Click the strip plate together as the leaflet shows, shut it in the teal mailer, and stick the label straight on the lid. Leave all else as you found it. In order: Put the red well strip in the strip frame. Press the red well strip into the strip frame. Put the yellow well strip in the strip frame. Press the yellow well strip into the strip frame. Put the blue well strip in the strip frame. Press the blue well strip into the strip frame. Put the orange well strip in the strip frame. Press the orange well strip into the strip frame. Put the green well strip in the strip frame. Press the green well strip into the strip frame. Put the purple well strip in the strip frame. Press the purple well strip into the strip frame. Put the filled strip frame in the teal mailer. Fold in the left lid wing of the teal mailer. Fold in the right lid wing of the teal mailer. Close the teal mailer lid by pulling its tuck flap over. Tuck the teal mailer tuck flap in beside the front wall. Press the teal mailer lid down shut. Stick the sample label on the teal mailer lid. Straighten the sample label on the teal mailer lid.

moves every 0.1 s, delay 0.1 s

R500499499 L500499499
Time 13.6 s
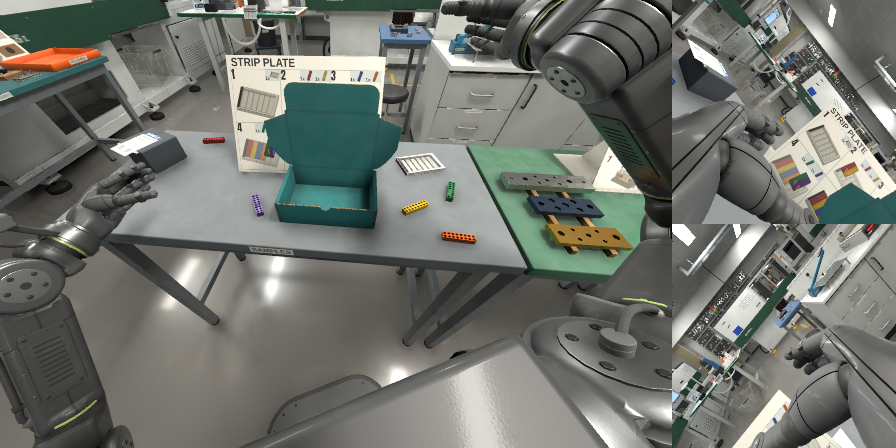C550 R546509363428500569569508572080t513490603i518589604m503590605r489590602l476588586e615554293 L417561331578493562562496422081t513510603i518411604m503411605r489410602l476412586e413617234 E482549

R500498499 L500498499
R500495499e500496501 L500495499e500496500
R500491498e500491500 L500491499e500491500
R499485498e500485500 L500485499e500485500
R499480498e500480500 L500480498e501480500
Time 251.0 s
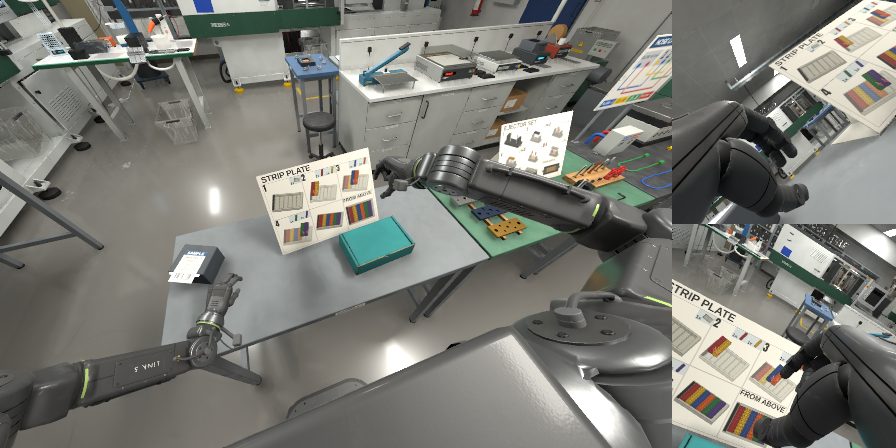C551 R528591361470593520475472592028t513511605i513567605m505536563r492534555l482532550e617564294 L425661326504569572495572431024t512479604i520443605m506443605r492466556l482467550e392588248 E481550

B517565498
B515561497
B514555498
B512548499
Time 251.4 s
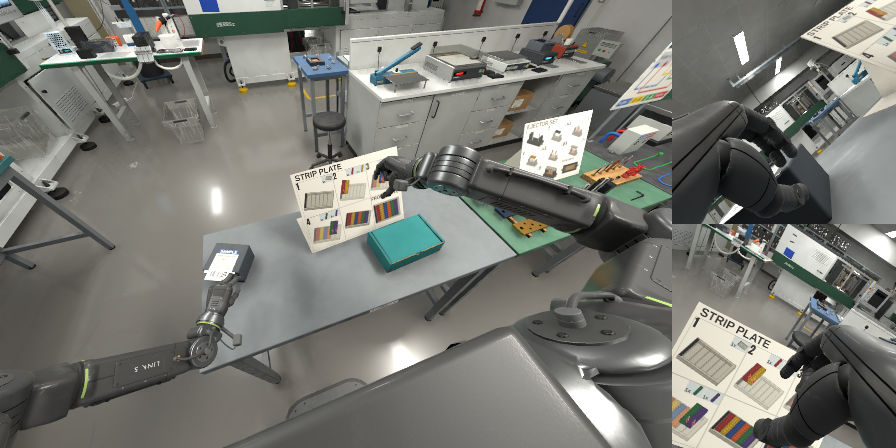C551 R528591361470593520474472593028t513511605i513567605m505536563r492534555l482532550e618563294 L425661326505569572496572431024t512479604i520443605m506443605r492466556l482467550e393588248 E481550

B510540499
B508530499
B506520499
hold
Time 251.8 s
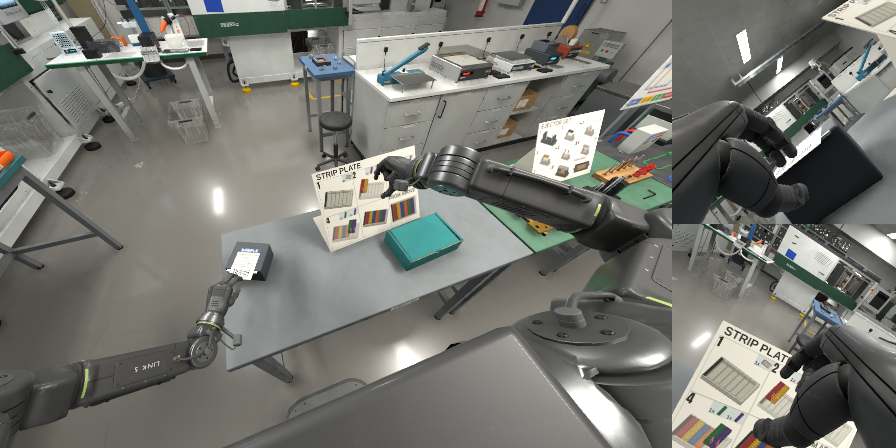C550 R529591361470593520474472592028t513511605i513567605m505536563r492534555l482532550e616563294 L426661327505569572496572431024t512479604i520443605m506443605r492466556l482467550e391588248 E481550

hold
hold
hold
hold
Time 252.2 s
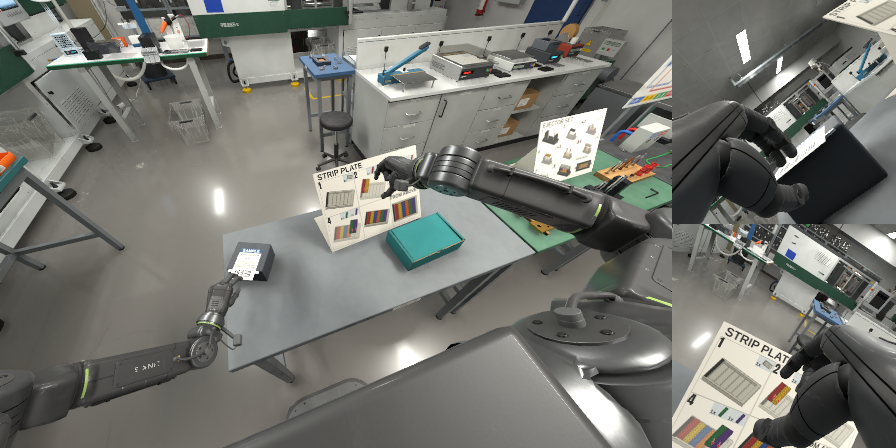C551 R528591361470593520475472593028t513511605i513567605m505536563r492534555l482532550e613563294 L425661326505569572495572431024t512479604i520443605m506443605r492466556l482467550e388588248 E481550

hold
hold
hold
hold
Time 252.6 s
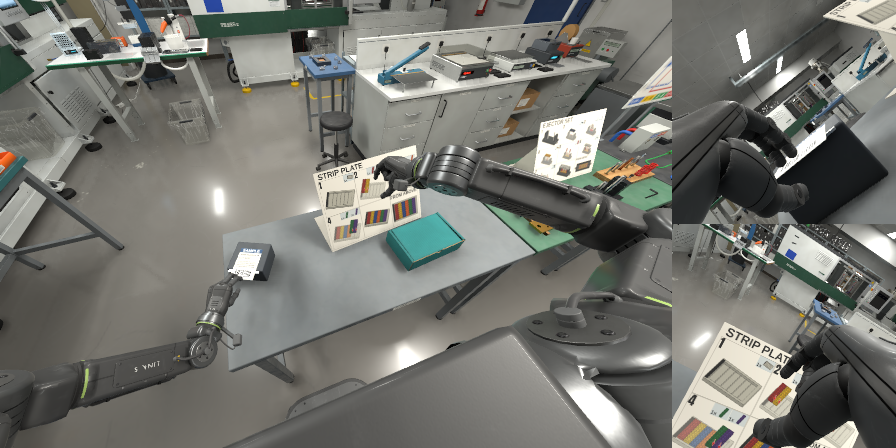C551 R528591361470593520474472593028t513511605i513567605m505536563r492534555l482532550e614564294 L425661326505569572495572431024t512479604i520443605m506443605r492466556l482467550e389588248 E481550

L502499507
L503499514
L503499520
L502499520
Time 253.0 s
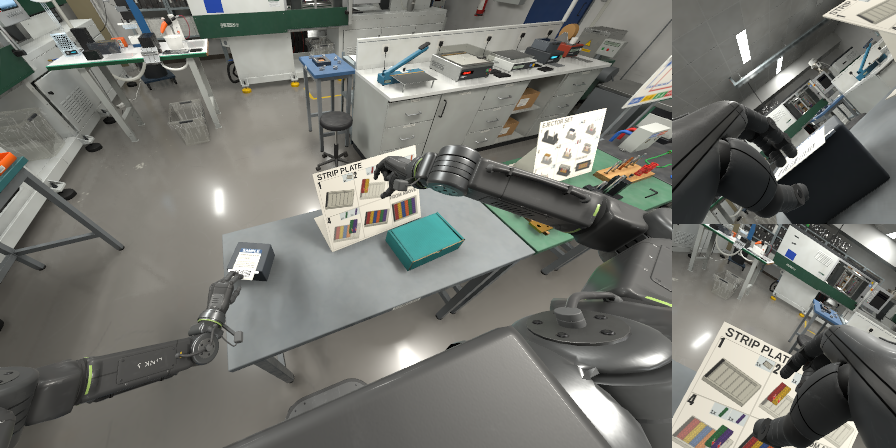C550 R528591361470593520475472592028t513511605i513567605m505536563r492534555l482532550e613563294 L425661329505569572495572431024t512479604i520443605m506443605r492466556l482467550e389588249 E481550

L501499515
L501499508
hold
hold
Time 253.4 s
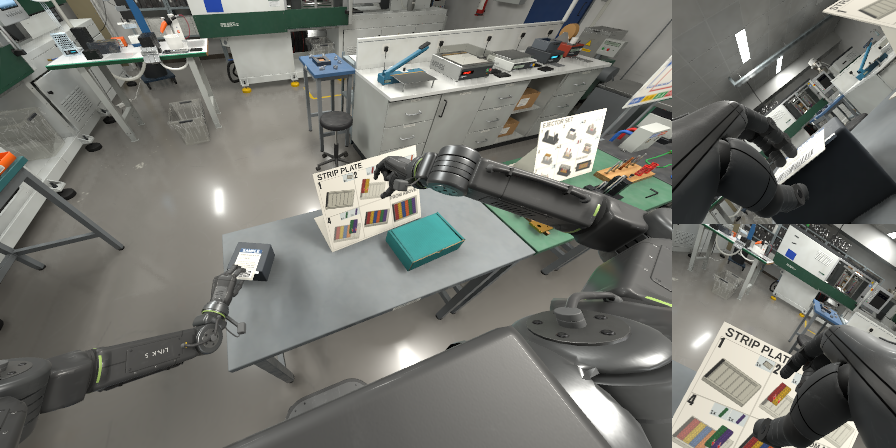C551 R528591361470593520475472593028t513511605i513567605m505536563r492534555l482532550e613563294 L426661333505569572495572431024t512479604i520443605m506443605r492466556l482467550e391589252 E481550

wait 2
Lt500497500i500502500m500502500
Lt500495500i500505500m500505500
hold
Lt500496500i500505500m500505500
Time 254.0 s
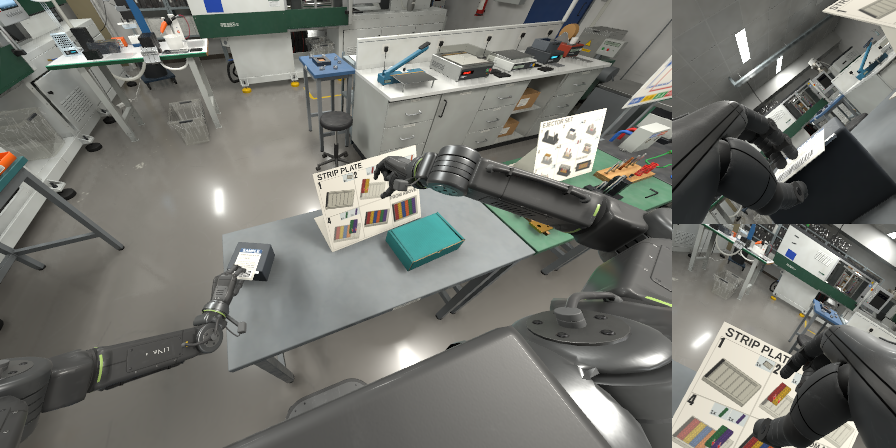C551 R528591361470593520475472593028t513511605i513567605m505536563r492534555l482532550e613563294 L426661334505569572495572431018t513476604i520446605m506446605r492466556l482467550e391589252 E481550

Lt500496500i500505500m500505500
Lt500496500i500505500m500505500
Lt500496500i500505500m500505500
Lt500496500i500505500m500503500
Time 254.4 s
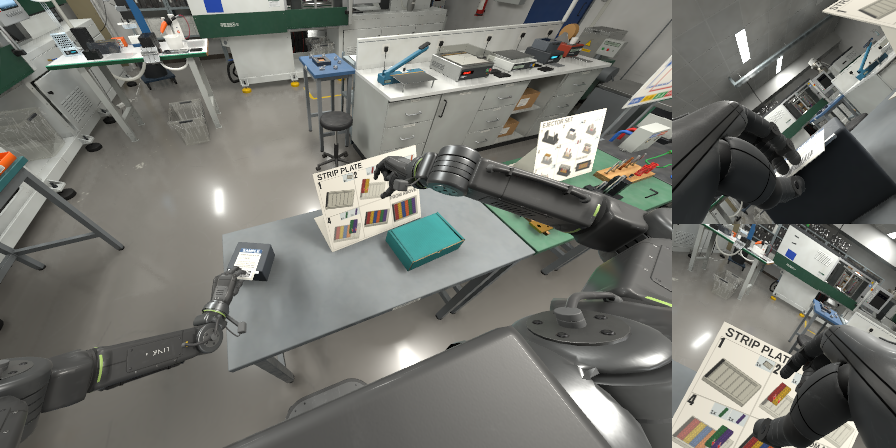C551 R528591361470593520475472592028t513511605i513567605m505536563r492534555l482532550e613563294 L426661334505569572495572431009t513472605i520451605m506451605r492466556l482467550e391589252 E481550

Lt500495500m500500499
Lt500495499i499502499m500503499l501500499
Lt501491497i498504498m499505498r500500498l501500498
hold
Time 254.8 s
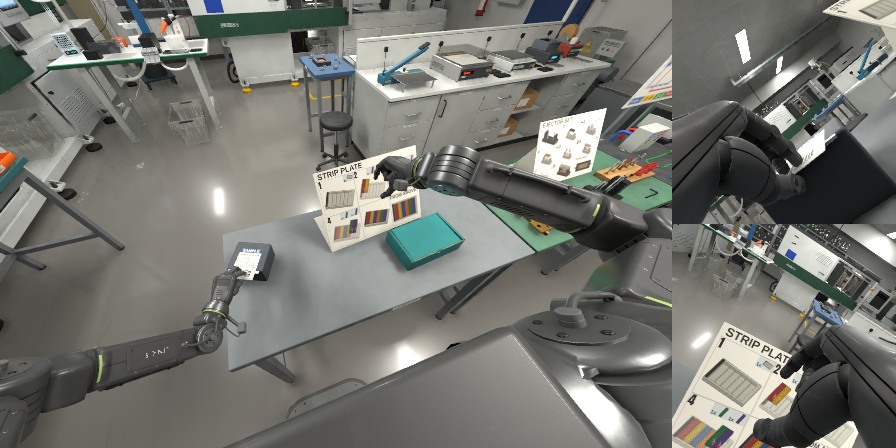C550 R528591361470593520475472592028t513511605i513567605m505536563r492534555l482532550e613563294 L426661334505569572495572431007t513471605i520453606m506451605r492466556l482467550e391589252 E481550

Lr500500497l500500498
Ll500500498
Lr500500498l500500498
Lt501493497r500500498l500500498
Lr500500498
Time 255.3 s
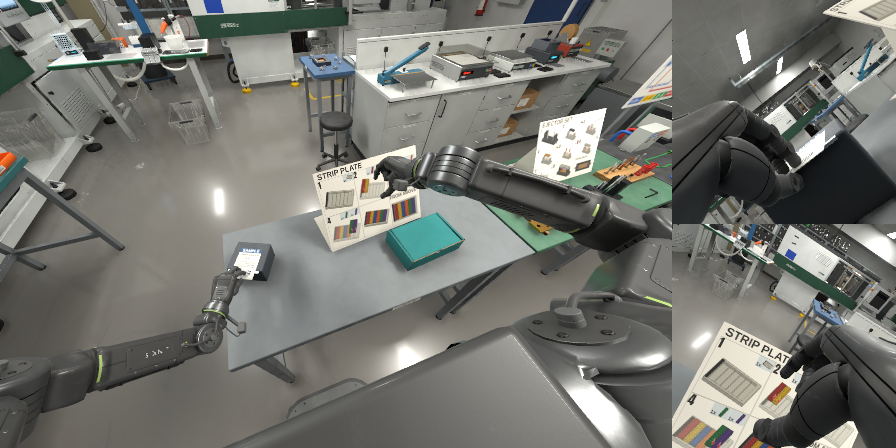C550 R528591361470593520475472592028t513511605i513567605m505536563r492534555l482532550e613564294 L426661334505569572495572431004t512469604i519453605m505452605r492466552l482467547e391589252 E481550

Lr500500498l501499498
L499500499
L499492498i500504498r500500498l500499498
L499481497
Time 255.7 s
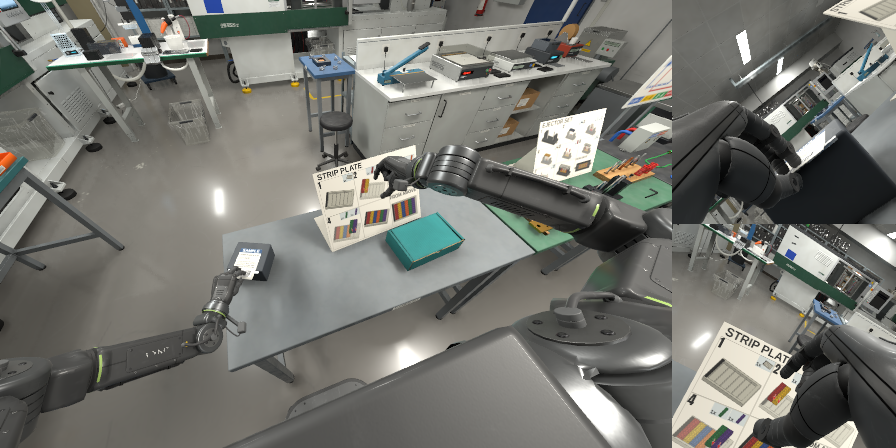C550 R528591361470593520475472592028t513511605i513567605m505536563r492534555l482532550e613564294 L426661334505569572495572431003t512468603i519454605m505452605r492466550l483466545e391589252 E481550

L499468496e484479493
L500457494t500497500i499504499r500499499l500499499e480473490
L499450492e479470488
L500447493m500502499e480470486
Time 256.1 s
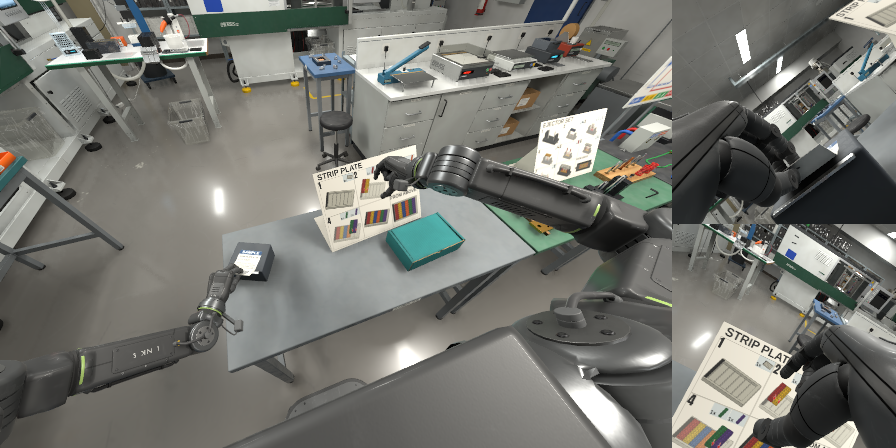C551 R528591361470593520475472593028t513511605i513567605m505536563r492534555l482532550e614563293 L426653333504570572495572431000t513465602i520456604m505455604r492466548l482466544e387584249 E481550

L503448494502498500500t500497499i499503499m500503499r499499499e483473487
L507449495503495500500t500496499
L515452495506489500500
L524458495509484500500r500499499
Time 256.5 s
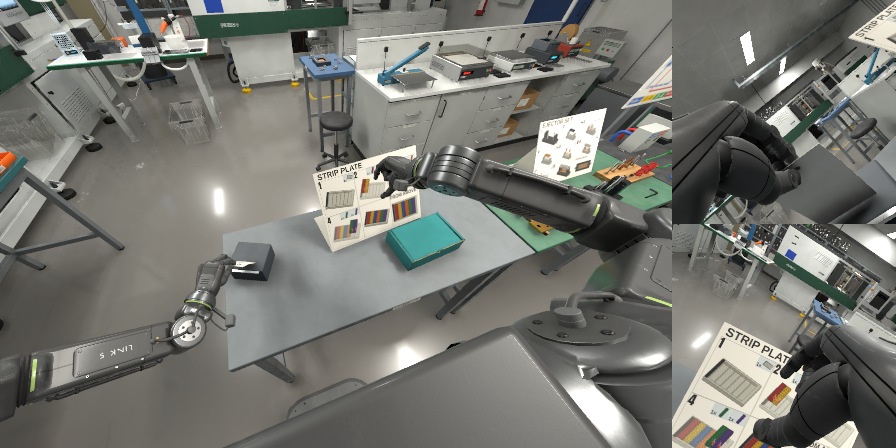C550 R528591361470593520475472592028t513511605i513567605m505536563r492534555l482532550e613563294 L426638331503569573497573431000t512466603i519456604m505455604r491465547l482465543e381576246 E481550

L534470493510480501500e517530511
L542485492511479501500i500504499m500503498e530552511
L540503493512478502500e543577495
L532519494512477502500e555589479
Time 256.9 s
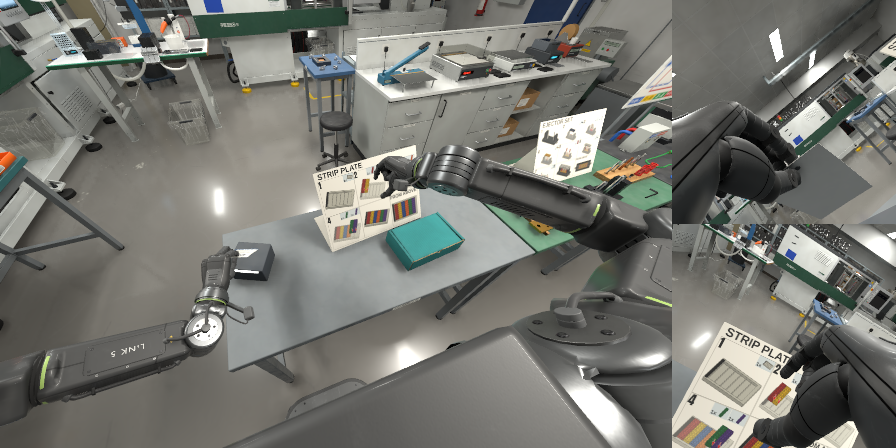C550 R528591361470593520475472593028t513511605i513567605m505536563r492534555l482532550e613563294 L435626330489562578507579439000t512466604i519456605m505455605r492464547l482465543e384581248 E481550

L518530495510478502500e558583470
L508533494508481502500t500495498m500503499e554566470
L502527495506487502500e538542479
Le523522488
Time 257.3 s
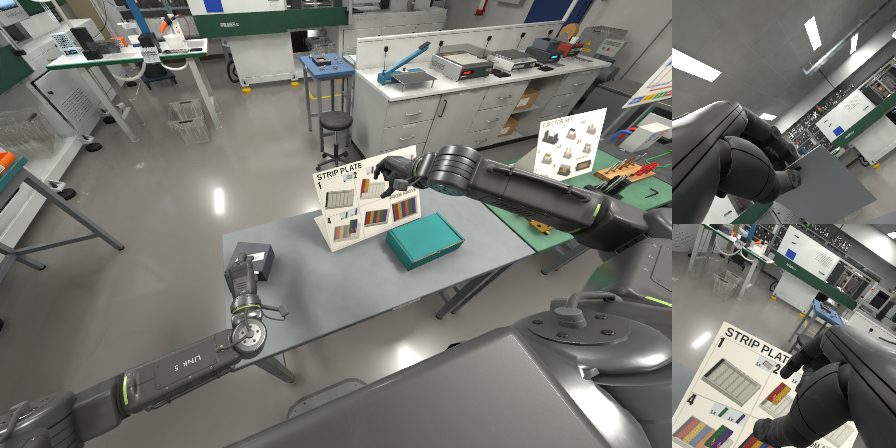C551 R528591361470593520475472593028t513511605i513567605m505536563r492534555l482532550e613563294 L442632330471553580518585451000t512466604i520457605m505455604r492464547l482465543e400605241 E481550

hold
L499503498
L499501498500499500500
hold
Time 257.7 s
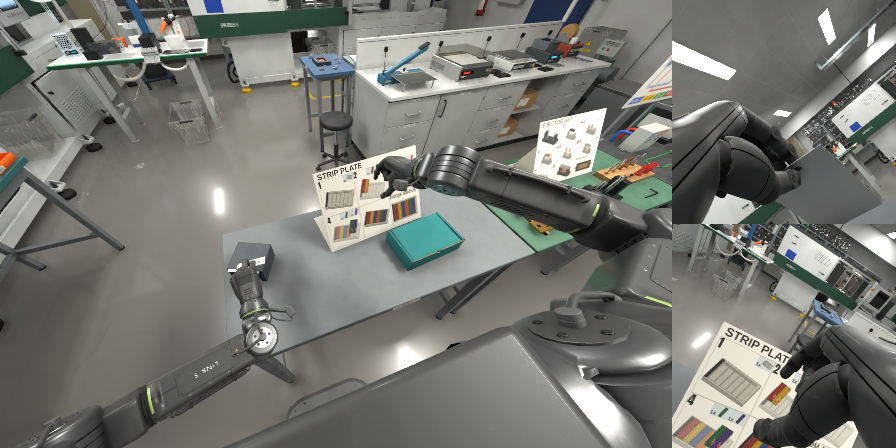C551 R528591361470593520475472593028t513511605i513567605m505536563r492534555l482532550e613564294 L442636329465550580520587454000t512466603i520457605m505456604r492464547l482465543e405611238 E481550

hold
hold
L500500499 B500497500
B500491500
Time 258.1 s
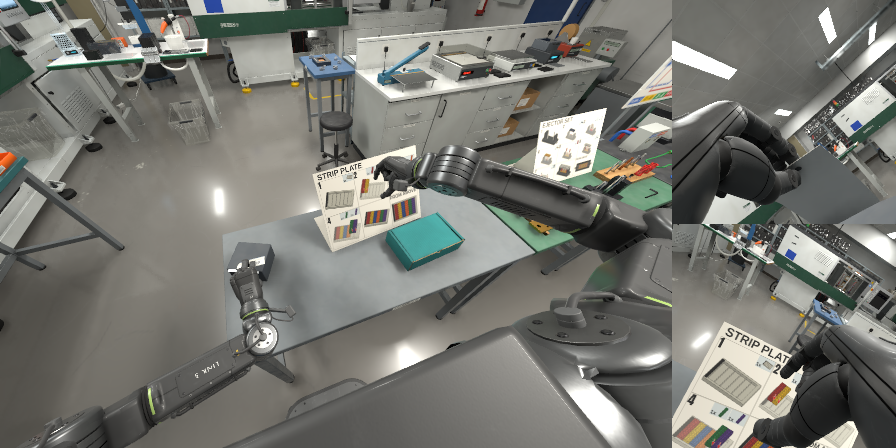C550 R528591361470593520475472592028t513511605i513567605m505536563r492534555l482532550e613564294 L442636329465550579520587454000t512466603i520457605m505456604r492464547l482465543e405611238 E481550

B500485501
B500479501
B500473501
B500466500
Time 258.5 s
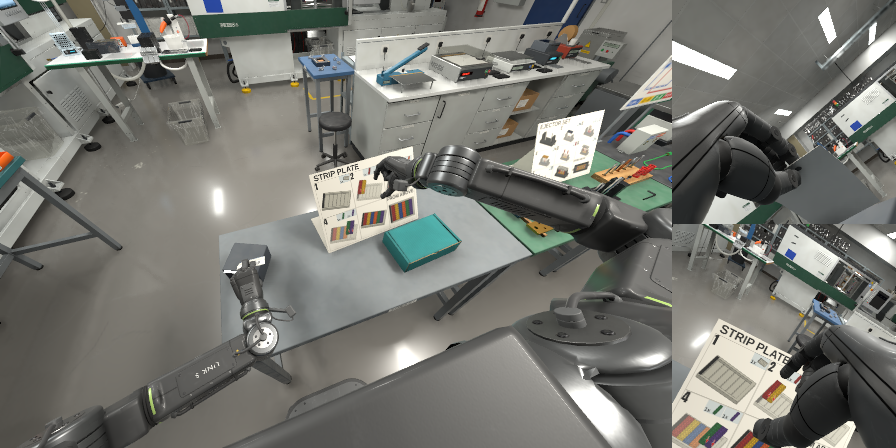C550 R528591361470593520474472592028t513511605i513567605m505536563r492534555l482532550e614564294 L442637329465550579520587454000t512466603i520457605m505456604r492464547l482465543e407611239 E481550

B500461501
B499456501
B499451501
B500447501
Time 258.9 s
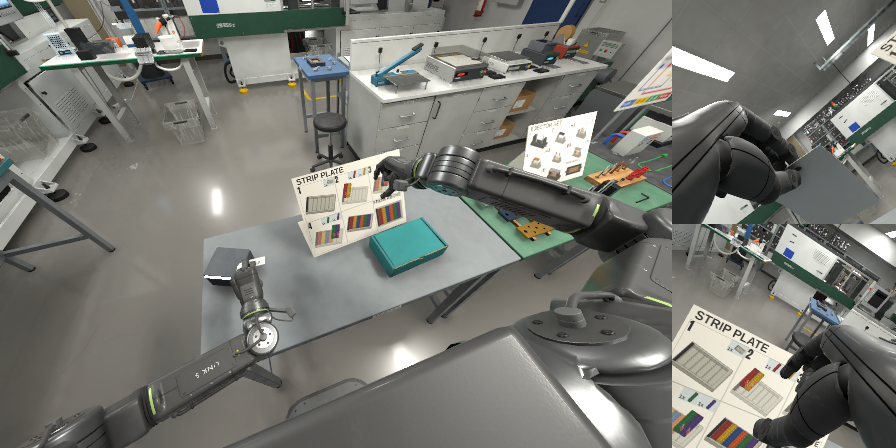C550 R528591361470593520475472593028t513511605i513567605m505536563r492534555l482532550e614564294 L442637329465550579520587454000t512466603i520457605m505456604r492464547l482465543e406611238 E481550

B500443502
B500440502
B500437502
B500435501
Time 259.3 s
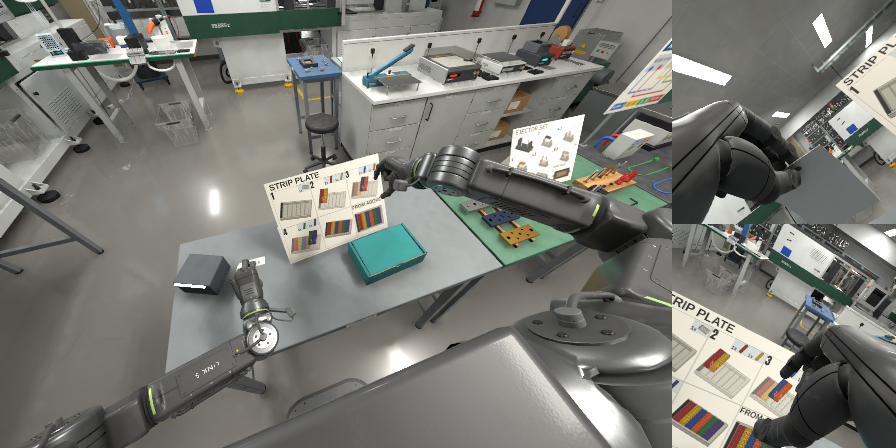C550 R528591361470593520475472593028t513511605i513567605m505536563r492534555l482532550e614564294 L442637329465550579520587454000t512466603i520457605m505456604r492464547l482465543e406611238 E481550

B499433501
B499433502
B499432502
B500432502
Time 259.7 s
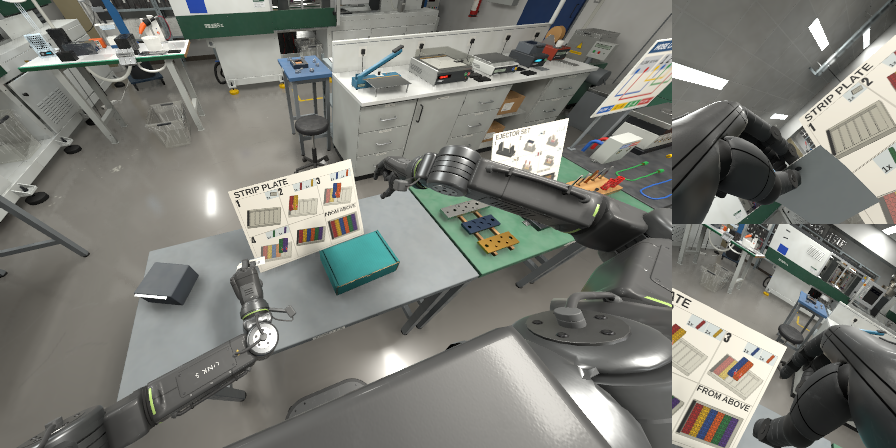C551 R528591361470593520475472593028t513511605i513567605m505536563r492534555l482532550e613564294 L442637329465550579520587454000t512466603i520457605m505456604r492464547l482465543e406611238 E481550

B500433502
B500435502
B499437501
B500440501
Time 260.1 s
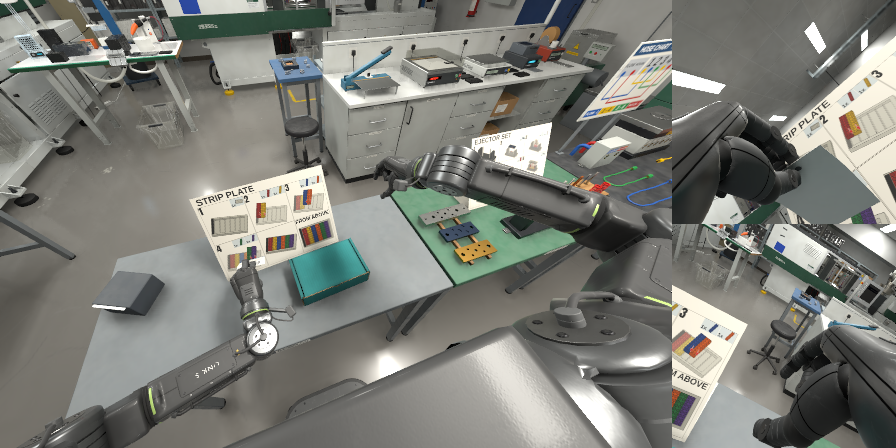C551 R528591361470593520475472593028t513511605i513567605m505536563r492534555l482532550e613564294 L442637329465550579520587454000t512466603i520457605m505456604r492464547l482465543e405611238 E481550

B500443502
B500446502
B499450501
B500456501
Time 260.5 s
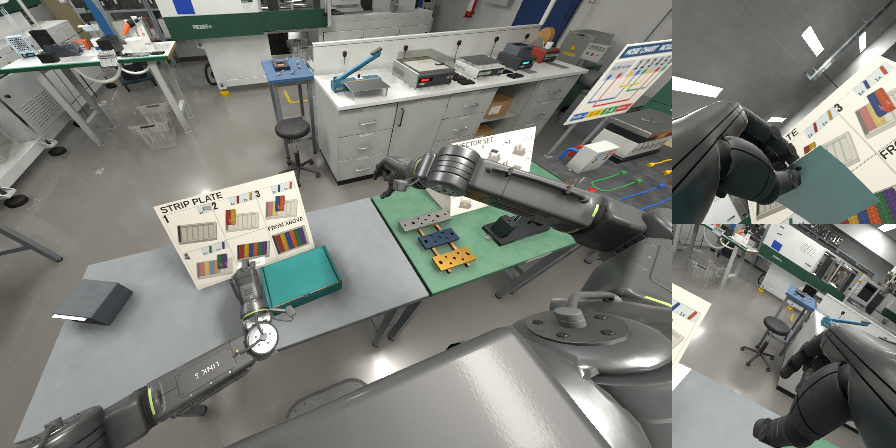C551 R528591361470593520475472592028t513511605i513567605m505536563r492534555l482532550e613564294 L442637329465550579520587454000t512466603i520457605m505456604r492464547l482465543e405611238 E481550

B500461501
B500466501
B499472501
B500478500
